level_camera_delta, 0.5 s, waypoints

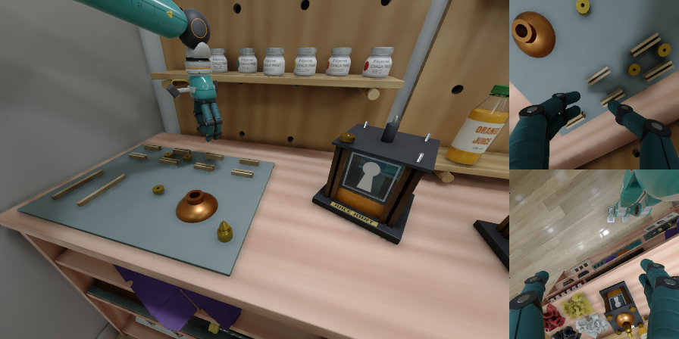R 345 -70 -206, 0 100 0, -71 0 71, 126, tips 0 -75 146, 12 74 147, -12 74 147. L -133 192 506, 0 100 -2, -60 1 80, 38, tips 0 28 145, 12 -27 146, -12 -27 146. Base. Head 45 32. Camera 316, 0 53 85, 100 0 0

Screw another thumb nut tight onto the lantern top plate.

R500500500 L418552540501418501501t500500500i500499500m500500500 B500500500 E499500
